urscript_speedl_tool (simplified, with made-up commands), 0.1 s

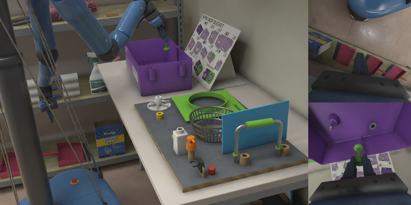R 27 474 1734, 45 88 17, -25 -6 97, 22. L -652 955 1857, 0 100 0, -87 0 -50, 0. Base. Camera 1487, -2 43 90, 100 6 0

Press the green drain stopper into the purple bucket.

right: speedl(in_tool([0.027, 0.197, 0.123, 0.11, 0.15, 0.03]), a=5)
right: rq_move(255)
left: speedl(in_tool([0.000, 0.000, 0.000, 0.00, 0.00, 0.00]), a=5)
left: rq_move(255)
set_base([0.000, 0.000, 0.00])
